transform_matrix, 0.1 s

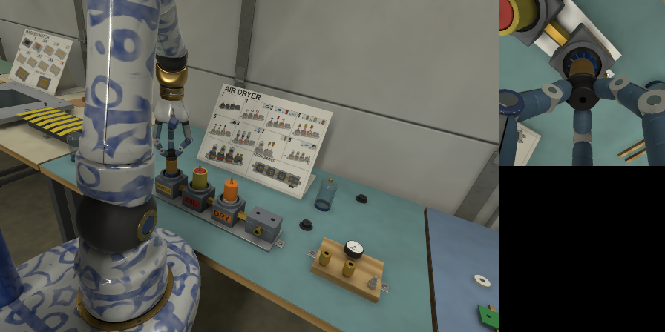R 377 183 148, -1 1 -100, -26 97 1, 22, tips 0 -18 146, 18 10 147, -16 10 147. Base. Camera -152 -301 510, 80 36 -48, 47 -87 13
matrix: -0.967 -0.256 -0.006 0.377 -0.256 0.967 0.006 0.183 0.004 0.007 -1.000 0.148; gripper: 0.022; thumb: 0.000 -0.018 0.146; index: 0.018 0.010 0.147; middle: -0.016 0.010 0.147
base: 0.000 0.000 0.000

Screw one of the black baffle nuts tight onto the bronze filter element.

matrix: -0.967 -0.256 -0.005 0.377 -0.256 0.967 0.006 0.184 0.003 0.007 -1.000 0.146; gripper: 0.008; thumb: 0.000 -0.002 0.138; index: -0.004 -0.003 0.134; middle: 0.005 -0.003 0.134
